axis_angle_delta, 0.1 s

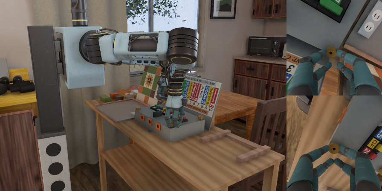R 398 -184 83, 0 0 -100, 81 58 0, 21, tips 18 -18 131, 19 18 131, -19 7 128, -19 -9 128. L 543 158 87, 0 0 -100, -55 83 0, 19, tips 19 11 130, 19 -25 134, -19 -14 131, -19 14 131. Base. Camera -147 -1078 497, 39 88 -26, 91 -41 -2

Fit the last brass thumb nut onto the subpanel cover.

right position: 0.0 0.0 -0.1; rotation: -0.90 -0.39 -0.20 0.1; gripper: 0.5; thumb: 0.1 0.8 -0.2; index: 0.0 -1.3 -0.5; middle: 0.0 -0.3 -0.1; ring: 0.0 0.3 0.0
left position: 0.2 -0.2 -0.6; rotation: 0.00 0.01 -1.00 7.7; gripper: 0.4; thumb: 0.0 -1.1 -0.5; index: 0.0 1.8 -0.5; middle: 0.0 0.0 0.0; ring: 0.0 0.1 0.1
base: 0.0 0.0 0.0
